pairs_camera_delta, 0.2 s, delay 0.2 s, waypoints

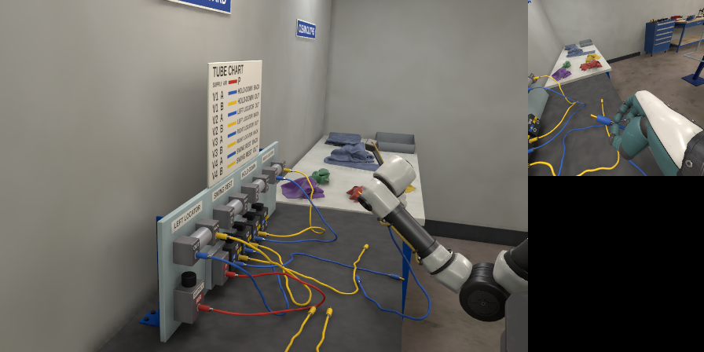R 287 77 1252, -44 54 72, 80 -13 58, 0, tips 17 37 107, 19 53 109, 7 45 62, -10 44 55, -22 43 50. Base. Camera 1510, 3 -96 -26

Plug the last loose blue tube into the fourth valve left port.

position x=+0 y=-14 z=-7 rotation rx=+1.1 ry=-1.0 rz=+0.4 grip=+1 thumb thumb_x=+2 thumb_y=+14 thumb_z=-8 index index_x=+3 index_y=-13 index_z=-9 middle middle_x=+0 middle_y=+0 middle_z=+0 ring ring_x=+0 ring_y=+0 ring_z=+0 little little_x=+1 little_y=+0 little_z=+0 | base forward=+0 left=+0 turn_left=+0.0
